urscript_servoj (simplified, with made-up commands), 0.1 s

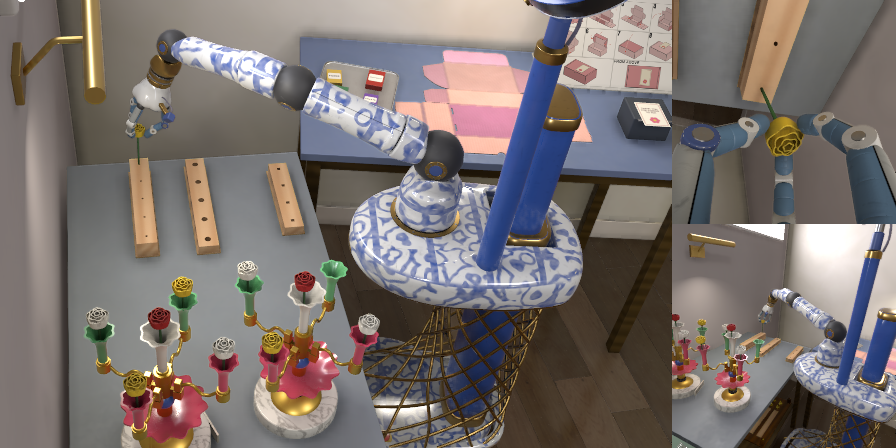R joints 12 69 -42 39 55 66 -42, 735 -260 158, 36 3 -93, 93 0 36, 30, tips 0 -23 147, 19 11 147, -21 12 146. Torso joints 582. Base. Camera 465 1489 1489, -10 -73 -68, -99 5 10
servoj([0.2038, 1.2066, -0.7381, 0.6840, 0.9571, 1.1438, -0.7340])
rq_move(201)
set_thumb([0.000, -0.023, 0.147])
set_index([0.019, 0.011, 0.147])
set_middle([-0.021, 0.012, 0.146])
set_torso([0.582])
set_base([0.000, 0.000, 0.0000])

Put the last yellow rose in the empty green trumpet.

servoj([0.1737, 1.1416, -0.7426, 0.7470, 0.9379, 1.1570, -0.7390])
rq_move(227)
set_thumb([0.000, -0.020, 0.145])
set_index([0.014, 0.008, 0.145])
set_middle([-0.016, 0.009, 0.145])
